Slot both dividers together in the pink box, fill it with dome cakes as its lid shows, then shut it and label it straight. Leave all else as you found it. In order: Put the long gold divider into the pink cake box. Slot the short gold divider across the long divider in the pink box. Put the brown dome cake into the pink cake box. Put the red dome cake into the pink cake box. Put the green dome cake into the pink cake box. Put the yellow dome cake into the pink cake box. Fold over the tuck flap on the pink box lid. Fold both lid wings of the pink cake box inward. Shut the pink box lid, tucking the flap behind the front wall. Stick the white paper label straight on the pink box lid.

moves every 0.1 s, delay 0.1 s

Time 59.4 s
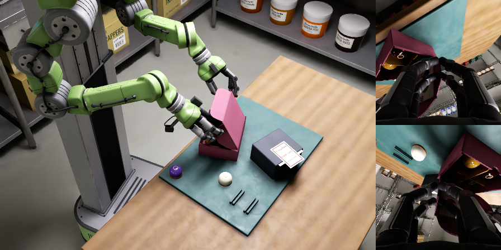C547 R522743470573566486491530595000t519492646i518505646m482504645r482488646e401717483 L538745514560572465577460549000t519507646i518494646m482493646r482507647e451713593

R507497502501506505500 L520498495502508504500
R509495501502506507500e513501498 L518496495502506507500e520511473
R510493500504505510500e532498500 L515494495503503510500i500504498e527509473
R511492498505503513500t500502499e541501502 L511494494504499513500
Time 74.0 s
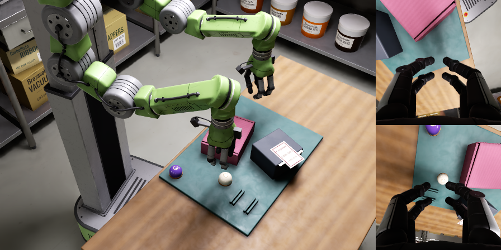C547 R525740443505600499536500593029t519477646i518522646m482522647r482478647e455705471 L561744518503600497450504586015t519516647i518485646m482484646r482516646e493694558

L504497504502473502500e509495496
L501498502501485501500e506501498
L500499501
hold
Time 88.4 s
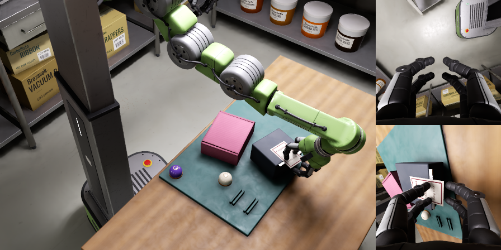C547 R582754451473588538552547428029t519477646i518522646m482522647r482478647e536687471 L517742644500600500409500459015t519516647i518485646m482484646r482516646e451690605

R496494503
R497492502t500503500i500498500m500497500r500503500e501491501
R498492501t500505500i500496500m500495500r500505500 Le501500500
R499494500i500496500m500495500r500505500
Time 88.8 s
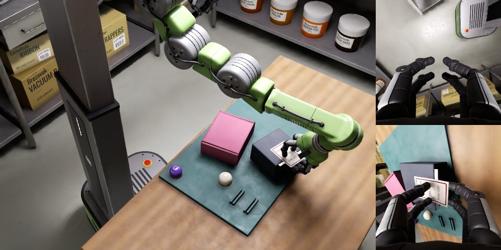C547 R581753453473588538552547428028t519478646i518522646m482522647r482478647e535687472 L517742644500600500409500459015t519516647i518485646m482484646r482516646e451690605

R499498499t500505500i500496500m500495500r500505500
R500498498t500505500i500496500m500495500r500505500
R500500498t500505500i500496500m500495500r500505500
R500500498t500505500i500496500m500495500r500505500
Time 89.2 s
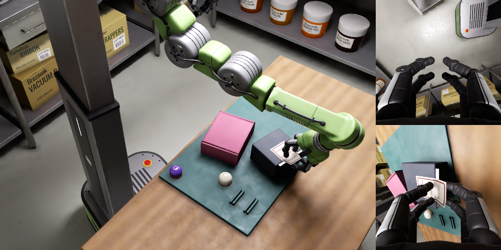C547 R581752452473588538552547428017t519484646i518517646m482516647r482484647e535685472 L517742644500600500409500459015t519516647i518485646m482484646r482516646e451690605

R500501498t500505500i500496500m500494500r500505500
R500500498t500505500i500496500m500494500r500505500
R500499498t500505500i500496500m500494500r500505500
Rt500505500i500495500m500494500r500505500
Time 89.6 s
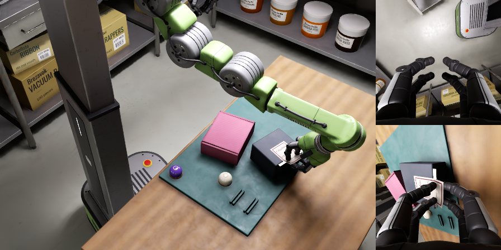C547 R582752451473588538552547428006t519491646i518513646m482510647r482490647e536685471 L517742644500600500409500459015t519516647i518485646m482484646r482516646e451690605

Rt500499500i500495500r500501499
Rt500499500i500495500
Rt500505498i500496498m500493497r500507497
Rt500510496i500494496m500490495r500512495
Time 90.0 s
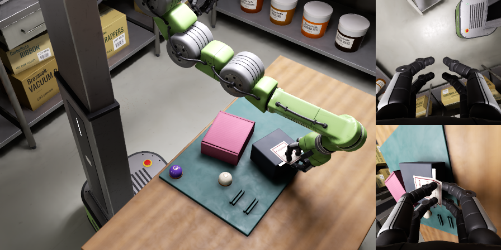C547 R582752451473588538552547428002t519491647i518508647m482507648r482490647e536685471 L517742644500600500409500459015t519516647i518485646m482484646r482516646e451690605

R498498500t500513495i500490495m500486493r500517493 L499499499500499500500
R499492499t500511495i500490495 L502499496500492500500
R501485497499500500500r500514494 L506499492500484500500e504501499
R502479496 L511498486500473500500e506502498
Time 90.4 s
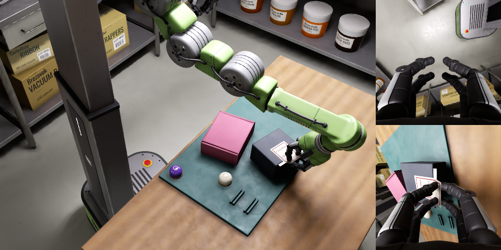C547 R582751451473588538552547428000t519494646i518507646m482506647r482493646e536684471 L517742643500600500411500455015t519516647i518485646m482484646r482516646e451690605

R501476497i500490496r500513494 L515498481500464500500
R500471498e501489500 L516498480500459500500e509496496
R499467500500499500500 L516499480500459500500
R499468505499495498500 L516498480500459500500
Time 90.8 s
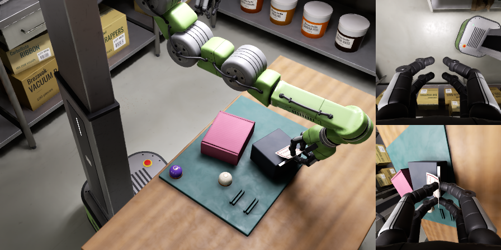C547 R583742449473589538552546428000t519495646i518507645m482505647r482494646e537678470 L523742636500600500440500420015t519516647i518485646m482484646r482516646e454689603

R498471513498489496500 L516497480500458499500
R495484529494477491500 L516498480500458499500e511498496
R493492544491465485500 L517497480500458500500e513500496
R490498553490457483500 L516498481500459500500
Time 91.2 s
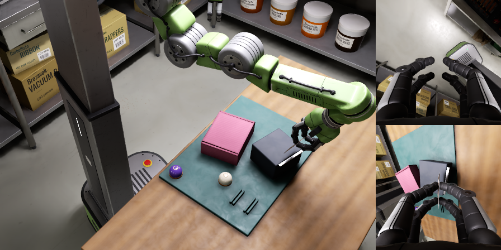C547 R583731454474592529566539436000t519495646i518507645m482505647r482494646e533672477 L530741627500600500495500400015t519516647i518485646m482484646r482516646e458687601

R490498555491455484500 L515498481500460500500
R489500555493454488500e462521540 L512498484500468499500
R488500554496453491500 L509497487500477499500
R487501554499452496500 L504499492500487500500
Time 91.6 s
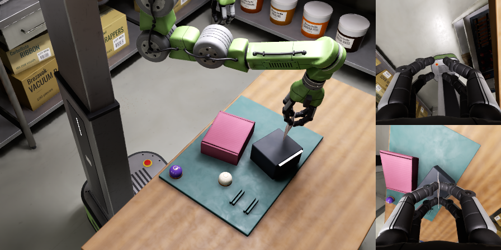C547 R580731476486599503598514486000t519495646i518507645m482505647r482494646e516681497 L537741620499600500547500412015t519516647i518485646m482484646r482516646e463684600

R486501556500450499500
R484502558501450500500
R482502558501451501500
R480502557500450501500 L498499501
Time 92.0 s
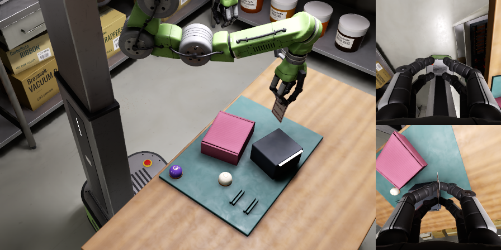C547 R575731498492599494585510552000t519495646i518507645m482505647r482494646e505687507 L539741618499600500557501418015t519516647i518485646m482484646r482516646e464683599

R479502556500450501500
R478503556499451501500
R477503556497451501500
R475503556495451500500
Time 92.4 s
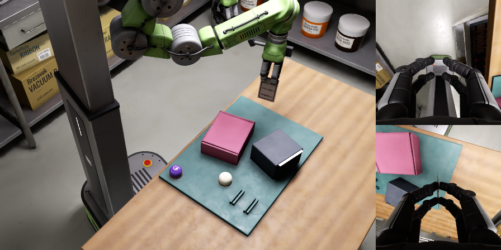C547 R568732521498599488531512594000t519495646i518507645m482505647r482494646e497691512 L538740618499600500557501418015t519516647i518485646m482484646r482516646e464683599

R474503556493451499500
R473504555491452497500
R498501500501500501500
hold
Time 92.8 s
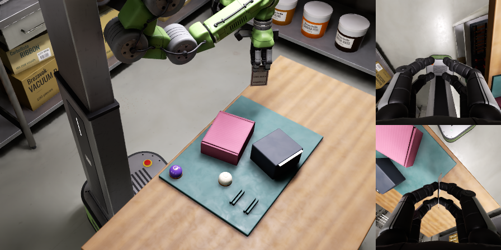C547 R563732535504598483491517598000t519495646i518507645m482505647r482494646e493692514 L538740618499600500557500418015t519516647i518485646m482484646r482516646e464683599

L500501500
hold
hold
R495501506498494497500 L501499501
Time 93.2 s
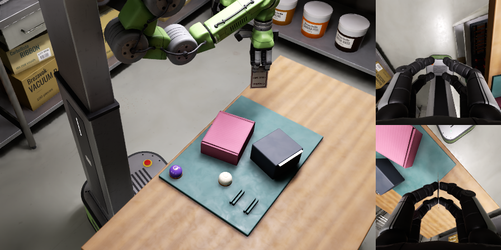C547 R563732535503599484491516598000t519495646i518507645m482505647r482494646e493692514 L538741618499600500557501418015t519516647i518485646m482484646r482516646e464683599

R491502513497487493500 L505499502
R499500499500500500500 L499499500
hold
hold
R498499500
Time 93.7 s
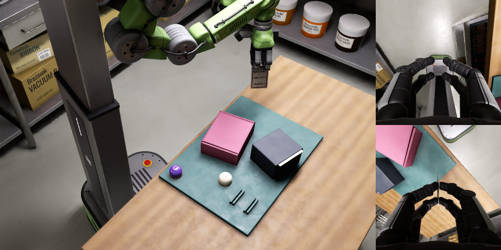C547 R563732535504599484491516598000t519495646i518507645m482505647r482494646e493692514 L538741618499600500557500418015t519516647i518485646m482484646r482516646e464683599

hold
hold
R498500500e502505501 Le501499500
hold
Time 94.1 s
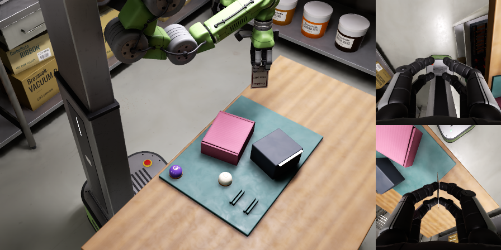C547 R563732535504599484491516598000t519495646i518507645m482505647r482494646e493692514 L538741618499600500557500418015t519516647i518485646m482484646r482516646e464683599

hold
hold
hold
R501501505499496498500 L504499501
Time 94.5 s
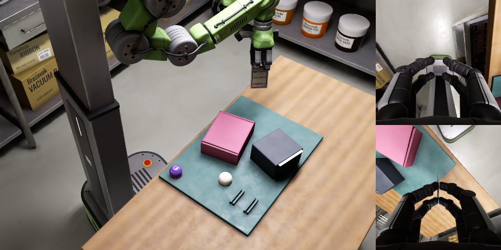C547 R563732535504599484491516598000t519495646i518507645m482505647r482494646e493693514 L538741618499600500557500418015t519516647i518485646m482484646r482516646e464683599

R503504510498490495500 L509499503500501500500
R506507517496483491500 L513499504500502499500
R507510522495479489500 L512500505
R505510526494476488500 L507499503
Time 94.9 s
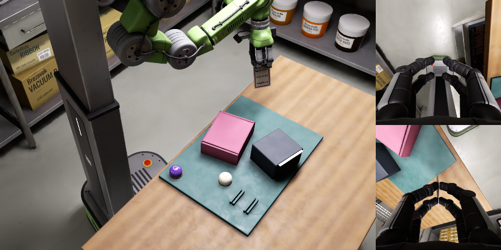C547 R565734540515597481476522595000t519495646i518507645m482505647r482494646e493697514 L543740619500600500555500417015t519516647i518485646m482484646r482516646e467682600

R499510530494474487500
R489509534494472486500
R480508538493471485500
R475508541493470485500
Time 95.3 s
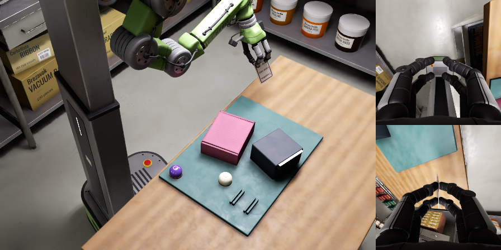C547 R565738553540590483448537577000t519495646i518507645m482505647r482494646e488704513 L544740620500600500555500417015t519516647i518485646m482484646r482516646e469682601

R475508541493470485500
R476508541494470485500
R476507540494469485500
R473506538493469485500
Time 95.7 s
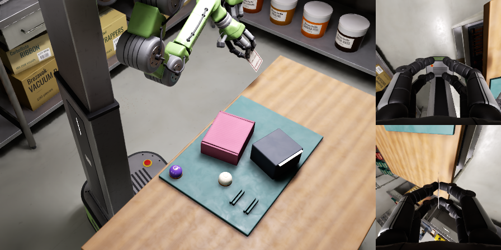C547 R556741570563578496432557546000t519495646i518507645m482505647r482494646e482709507 L544740620500600500555500417015t519516647i518485646m482484646r482516646e469682601

R471504536493470485500
R470501534493470486500
R470500532493470486500
R470500531493470486500
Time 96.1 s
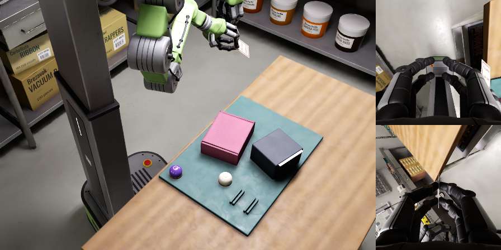C547 R545742586575564518434574509000t519495646i518507645m482505647r482494646e480712501 L544740620500600500555500417015t519516647i518485646m482484646r482516646e469682601

R471499531494471486500
R474496528495475488500
R478494524496480490500
R483494518497486493500
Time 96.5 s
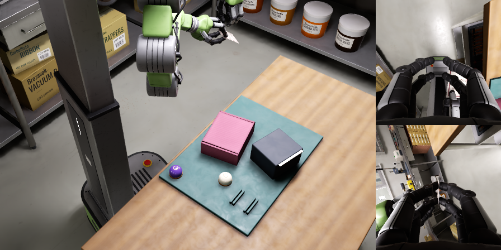C547 R534741599574553542451585480000t519495646i518507645m482505647r482494646e481713497 L544740620500600500555500417015t519516647i518485646m482484646r482516646e469682601

R488495512497491496500
R494497506499495498500
hold
R499500500
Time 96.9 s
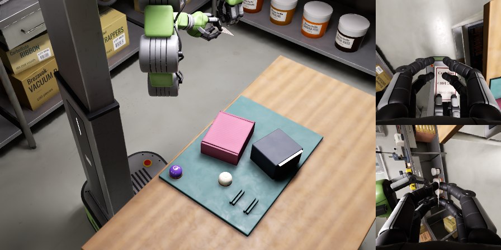C547 R530740604571550549459587472000t519495646i518507645m482505647r482494646e482713497 L544740620500600500555500417015t519516647i518485646m482484646r482516646e469682601

hold
hold
B500500499
B500500497
B499500494
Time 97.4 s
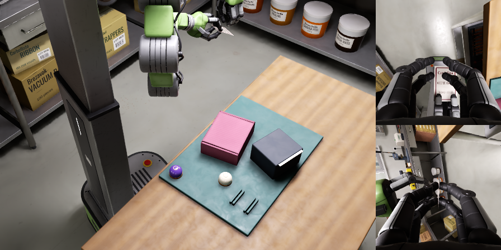C547 R530740604571550549459587472000t519495646i518507645m482505647r482494646e482713497 L544740620500600500555500417015t519516647i518485646m482484646r482516646e469682601

B499501491
R499499499 B499501489
B499501487
B498501486
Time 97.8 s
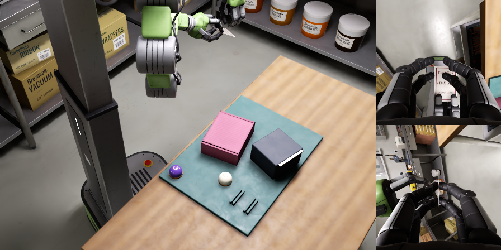C547 R531739602573550547458587473000t519495646i518507645m482505647r482494646e481713496 L546740617500600500553500415015t519516647i518485646m482484646r482516646e470682600

B498501484
B498501483
B498501482
Ri500490495r500512495 B498501482
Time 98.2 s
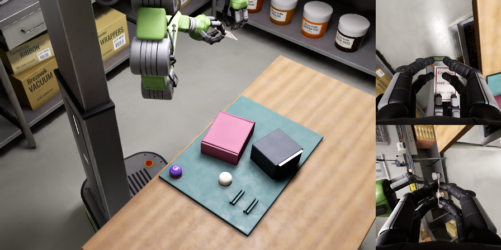C547 R533739597575550544457587475000t519495646i518507645m482505647r482494646e478713494 L548740612500600500549500413015t519516647i518485646m482484646r482516646e472682598

B498501482
B498501483
B498501484
B499501485
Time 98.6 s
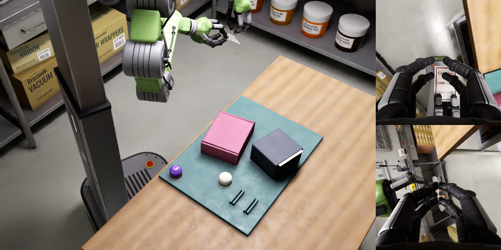C547 R535739592577550540455587477000t519495646i518507645m482505647r482493646e475713492 L551740606500600500544500410015t519516647i518485646m482484646r482516646e474682596

B499501486
B499501488
B499501491
B499501493
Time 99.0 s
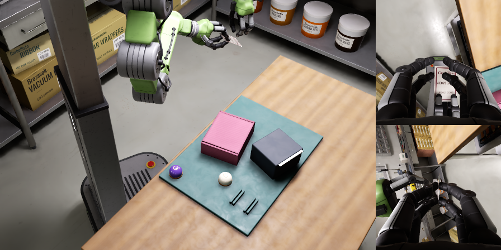C547 R536739588578550537455587479000t519495646i518507645m482505647r482493646e472713490 L553740602500600500541500409015t519516647i518485646m482484646r482516646e476682595

hold
B500500498
hold
hold
